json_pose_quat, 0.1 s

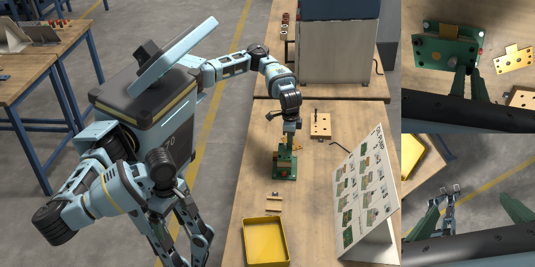R 340 -360 321, -1 0 -100, 0 -100 0, 110. L 404 352 112, 0 -1 -100, -26 97 -1, 12. Base. Camera 910 -942 1196, -48 65 -59, 85 52 -11
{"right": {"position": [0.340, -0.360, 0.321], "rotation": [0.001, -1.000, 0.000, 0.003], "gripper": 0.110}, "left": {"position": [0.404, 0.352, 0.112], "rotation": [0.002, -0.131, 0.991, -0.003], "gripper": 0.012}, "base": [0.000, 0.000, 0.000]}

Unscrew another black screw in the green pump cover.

{"left": {"position": [0.404, 0.353, 0.111], "rotation": [0.002, -0.372, 0.928, -0.002], "gripper": 0.000}}
